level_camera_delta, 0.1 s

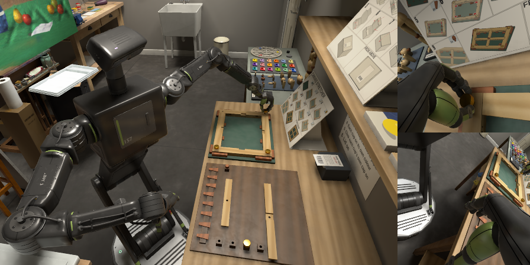R -146 771 531, 0 100 0, 11 0 99, 96, tips 15 -12 123, 21 106 124, 4 106 125, -13 107 122, -28 104 102. L 382 858 1318, 0 100 2, -93 1 -36, 19, tips 15 -29 124, 24 -61 125, 6 -64 125, -11 -43 56, -22 -42 51. Base. Camera 926, -2 61 79, 100 3 0

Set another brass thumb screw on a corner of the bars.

R500500500t500500500r500500500 L500503501500500500485t501487496i499506498m500507498r500500500l501501501 B500500500
